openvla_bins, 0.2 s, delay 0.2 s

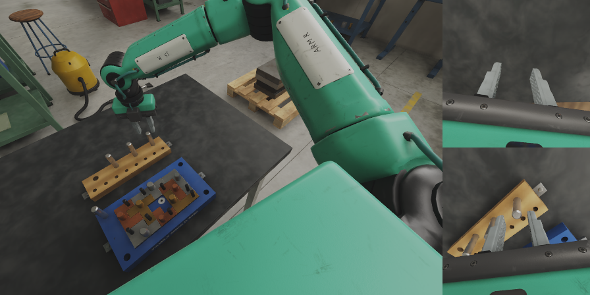R -254 -62 630, -2 61 79, 98 -14 12, 34. L -539 125 431, 0 60 80, 51 69 -52, 45. Base. Camera 572, 0 -61 -79

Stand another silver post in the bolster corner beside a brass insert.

128 128 128 128 128 128 78 128 128 128 128 128 128 104 128 128 128
